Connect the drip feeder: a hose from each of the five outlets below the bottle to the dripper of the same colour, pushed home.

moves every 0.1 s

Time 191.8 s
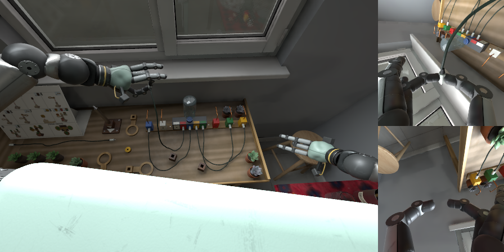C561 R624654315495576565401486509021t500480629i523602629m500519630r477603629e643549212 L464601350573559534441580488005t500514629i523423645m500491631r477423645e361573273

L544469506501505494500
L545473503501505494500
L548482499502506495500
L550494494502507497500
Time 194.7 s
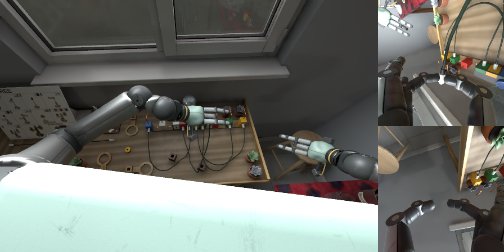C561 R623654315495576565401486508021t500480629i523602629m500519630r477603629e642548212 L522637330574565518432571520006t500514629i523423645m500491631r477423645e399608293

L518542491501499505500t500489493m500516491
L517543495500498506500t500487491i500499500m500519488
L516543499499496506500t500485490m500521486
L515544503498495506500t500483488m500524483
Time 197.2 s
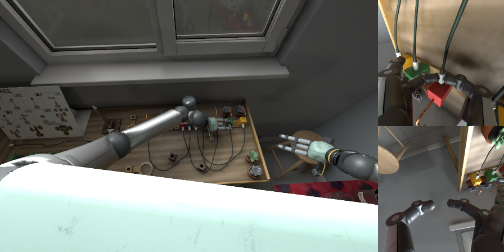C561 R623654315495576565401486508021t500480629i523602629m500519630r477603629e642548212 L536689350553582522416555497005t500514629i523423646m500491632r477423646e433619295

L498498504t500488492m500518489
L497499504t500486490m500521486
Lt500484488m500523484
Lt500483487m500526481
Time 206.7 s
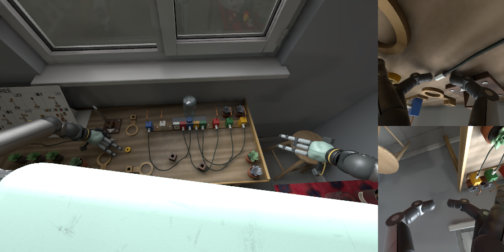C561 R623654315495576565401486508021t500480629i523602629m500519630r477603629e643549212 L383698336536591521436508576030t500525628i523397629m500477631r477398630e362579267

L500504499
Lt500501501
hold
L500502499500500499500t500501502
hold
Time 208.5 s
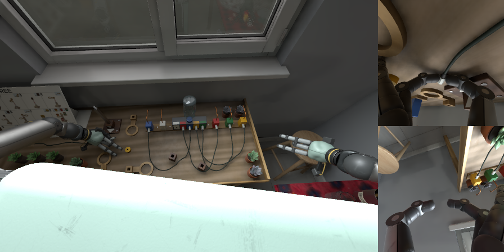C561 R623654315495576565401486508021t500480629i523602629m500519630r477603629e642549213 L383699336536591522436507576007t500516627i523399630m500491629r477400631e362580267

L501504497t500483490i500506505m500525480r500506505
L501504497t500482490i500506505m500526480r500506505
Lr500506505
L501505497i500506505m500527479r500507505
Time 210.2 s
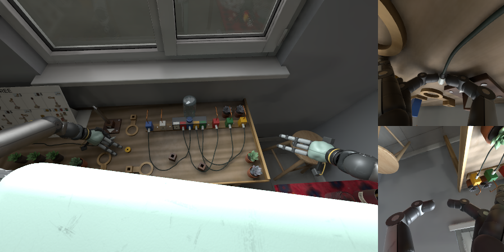C561 R623654315495576565401486508021t500480629i523602629m500519630r477603629e642549213 L383699337536591521436508576010t500517627i523401632m500489630r477414641e362580267

Lt500509502i500495495m500490500r500490493
Lt500508503m500493500r500488492
Lt500507503i500495495m500497500r500489492
Lt500507503r500493494
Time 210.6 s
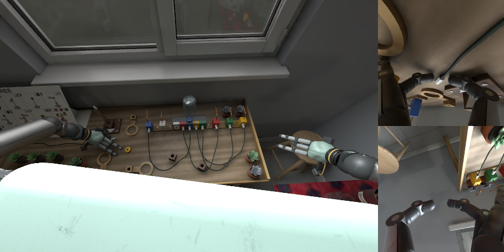C561 R623654315495576565401486508021t500480629i523602629m500519630r477603629e642549213 L383698336536591521436508576024t500523627i523400632m500480630r477401633e362580267

Lt500506503r500496497
L501500499t500506504i500496496
L502499498r500496496
Lr500498498
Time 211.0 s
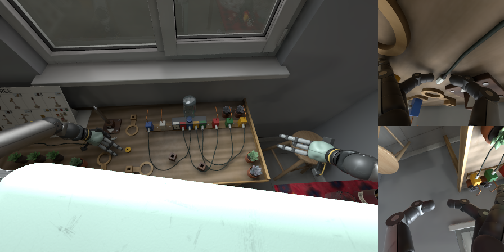C561 R623654315495576565401486508021t500480629i523602629m500519630r477603629e642549213 L383698336536591521436507576027t500525629i523400631m500480630r477398630e362579267

hold
Lt500503503
L501501500t500502503
hold
L505500500t500501502
L508500500t500501502
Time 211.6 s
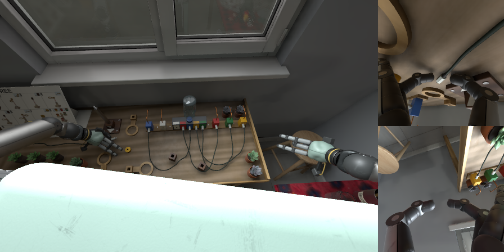C561 R623654315495576565401486508021t500480629i523602629m500519630r477603629e642549213 L384698336535591521436507576028t500526630i523400631m500480630r477397629e361579267

L509501500t500500501
L508502500
L506504500t500500501
L504505500t500500501
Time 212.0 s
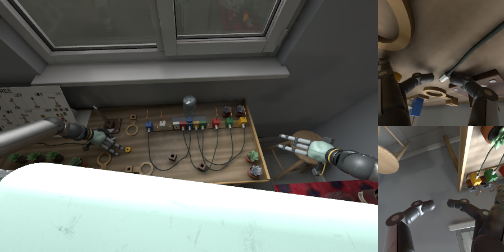C561 R623654315495576565401486508021t500480629i523602629m500519630r477603629e642549213 L386698336535591522435507576027t500525630i523400631m500480630r477397629e362579267

L503505499t500500501
hold
hold
Lt500497501i500498498m500503501
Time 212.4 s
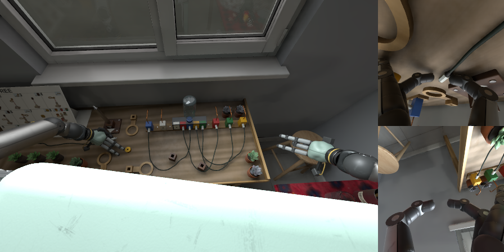C561 R623654316495576565401486508021t500480629i523602629m500519630r477603629e642549213 L386698337535591522435506576026t500524629i523400631m500480630r477397629e362580267

Lt500495500m500505500
hold
Lm500505500
Lt500497501m500505500
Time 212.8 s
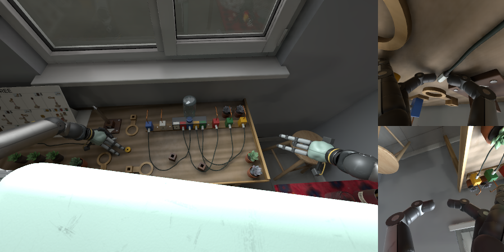C561 R623654315495576565401486508021t500480629i523602629m500519630r477603629e642549213 L386698337535591522436507576017t500520627i523400631m500485630r477397629e362580267

Lm500505500
Lt500497501m500505500
Lt500497501m500505500
L502504497t500498499m500506496r500501501
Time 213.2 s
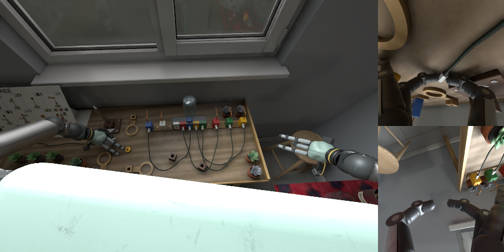C561 R623654315495576565401486508021t500480629i523602629m500519630r477603629e642549213 L386698337536591522436507576011t500518628i523400632m500489631r477397629e362580267

Lt500491495i500501500m500517488r500506505
L502505497t500485491i500504503m500525479
Lt500483491i500506505m500525479r500506505
Lt500482491i500508506m500527479r500506505
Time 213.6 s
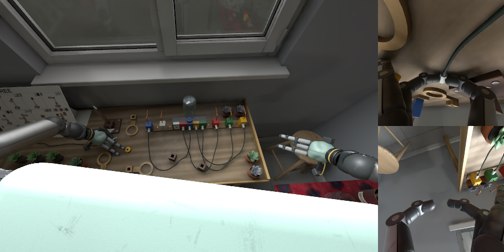C561 R623654315495576565401486508021t500480629i523602629m500519630r477603629e642549213 L387699337536591521436508576007t500516626i523401633m500491629r477402633e362581267

L501505498i500508506r500506505
Li500509507m500528478r500507505
Lt500483490m500528477r500507505
hold
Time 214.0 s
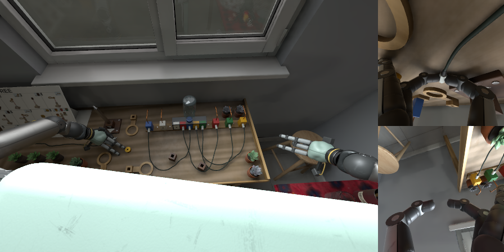C561 R623654316495576565401486508021t500480629i523602629m500519630r477603629e642549213 L386699337536591520436509576006t500516627i523403634m500491631r477410639e362581268

Lm500528476r500504503
hold
Lr500501500
Li500509506r500499499
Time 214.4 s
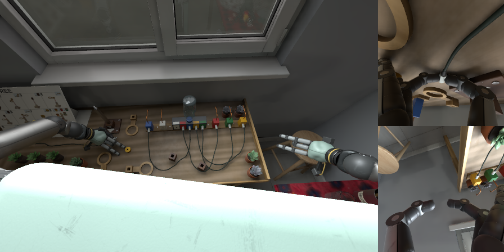C561 R623654316495576565401486508021t500480629i523602629m500519630r477603629e642549213 L386699337536591520436509576006t500516627i523403634m500491631r477413641e362581268

L500495499
L500486498
L503474499501500500500t500481489m500529475
L511463498499500499500t500484491i500507504m500526480
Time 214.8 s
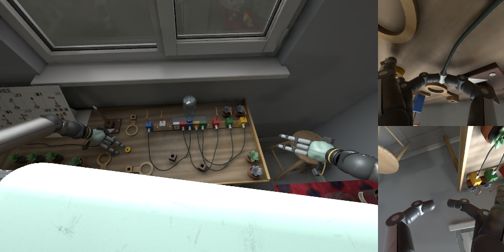C561 R624654315495576565401486508021t500480629i523602629m500519630r477603629e643549212 L387695336536591520436508576006t500515627i523411639m500492631r477416643e360576266

L523461499497500497500t500487494i500507504m500522485r500498499
L538471499494500495500t500491496i500507504m500517489
L547480500492501493500i500507504r500497498
L550484501491501493500i500505502r500497498
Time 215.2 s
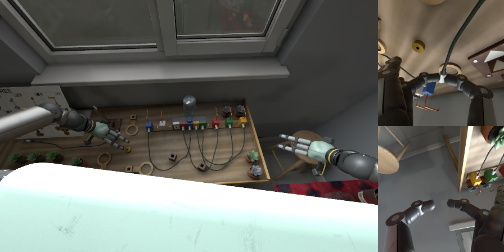C561 R623654315495576565401486508021t500480629i523602629m500519630r477603629e642549213 L402680336542590513437519575006t500515628i523418644m500491632r477415642e359572267

L551485500491500493500i500503501r500497498
L550486499491500492500
L551488499490498492500i500501500
L552491500490495491500
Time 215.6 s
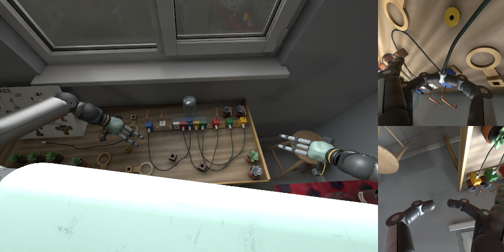C561 R623654315495576565401486508021t500480629i523602629m500519630r477603629e642548212 L425674336552585502439536570006t500515628i523422645m500491632r477415642e364579273

L550495501490492491500
L547500501490490491500
L544503501490488490500
L540505501491487490500
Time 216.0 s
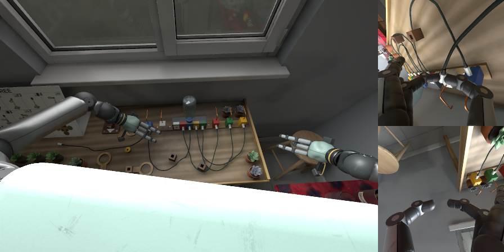C561 R623654315495576565401486508021t500480629i523602629m500519630r477603629e642548212 L446674337564577498436554554005t500515628i523423645m500492632r477414642e370589277

L535507501493486490500m500518487r500497498
L531509500493486490500t500488493m500520484
L529510501494485490500t500486492m500523482
L528511501495485491500
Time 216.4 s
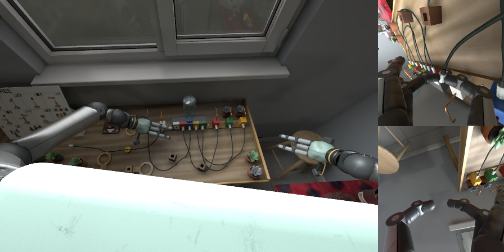C561 R623654315495576565401486508021t500480629i523602629m500519630r477603629e642548212 L461678338574567505436569534006t500515628i523423645m500491632r477414642e375598275

L527511501496485491500t500490494i500502501m500518487r500498499
L526511501496484490500t500491495i500501501m500517488
L525512502497484490500t500489494m500519486
L525512502498484491500t500487492i500499500m500522483
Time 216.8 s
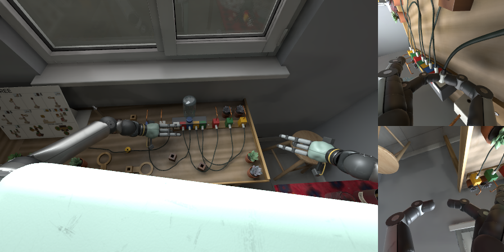C561 R623654315495576565401486508021t500480629i523602629m500519630r477603629e642548212 L471682339580558517440578517006t500515629i523424646m500491632r477413641e380608268

L520512504499484492500t500489494m500519486
L514513506499483494500t500487492m500522483
L507512506500485497500t500485491m500524480r500499499
L503509505500488499500t500484489m500527477
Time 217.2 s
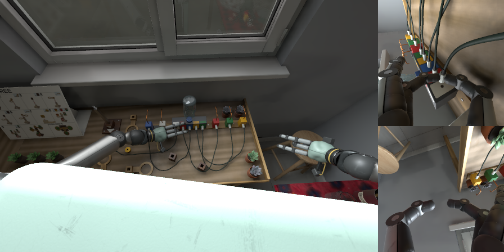C561 R623654315495576565401486508021t500480629i523602629m500519630r477603629e642549212 L480689342578550537446584500006t500515628i523423646m500491632r477412641e387616260

L501505503500492500500t500484490m500526478
L500502501t500487492i500502501m500522483r500504502
Lt500491495m500517488r500506503
Li500501500
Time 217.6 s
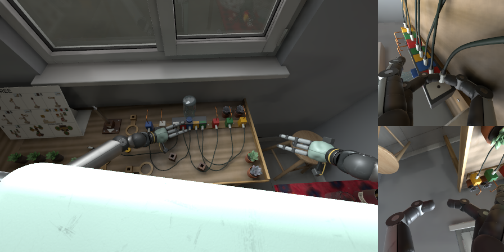C561 R623654315495576565401486508021t500480629i523602629m500519630r477603629e642549213 L480690343576550542446584496006t500515629i523424646m500491632r477415642e388618258

Lr500504502
Li500499499r500504502
hold
L499499499
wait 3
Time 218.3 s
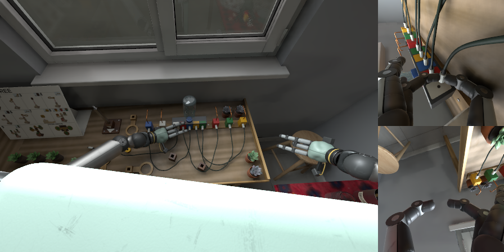C561 R623654315495576565401486508021t500480629i523602629m500519630r477603629e642549212 L480690343576550542446584496006t500515629i523423645m500491632r477420645e388618257

hold
hold
L499498501498502499500
L498496503496504498500
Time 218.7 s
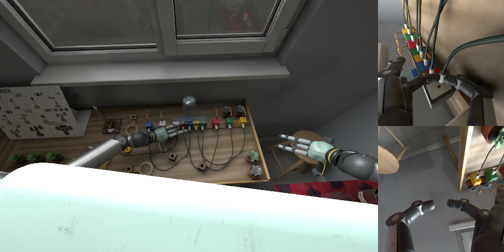C561 R623654315495576565401486508021t500480629i523602629m500519630r477603629e642549213 L480690344577550540447585496006t500515629i523423645m500491632r477420645e388617258

L498496505495504497500
L498496505494504497500
L499497505
L498498505
